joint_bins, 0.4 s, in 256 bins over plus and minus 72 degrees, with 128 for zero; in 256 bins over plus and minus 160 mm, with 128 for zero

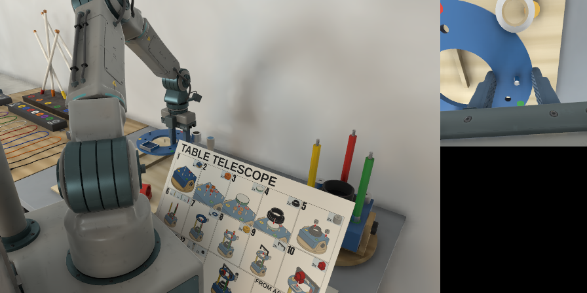R joints -66 48 -30 96 31 45 7, 447 386 114, 0 0 -100, 26 -97 0, 47. Torso joints 582. Base. Camera -87 -481 619, 56 69 -45, 78 -63 1

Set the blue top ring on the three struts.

138 113 124 140 122 129 115 87 128 128 128 128
